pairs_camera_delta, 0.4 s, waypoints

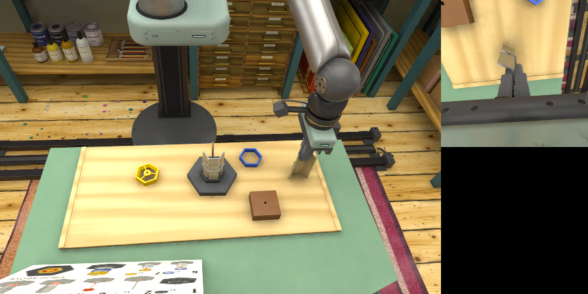R 198 18 736, -5 62 79, -5 -79 61, 2. Camera 1401, 5 -62 -78

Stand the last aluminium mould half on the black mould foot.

position x=-2 y=-11 z=-13 rotation rx=-0.1 ry=+0.0 rz=+0.0 grip=-2
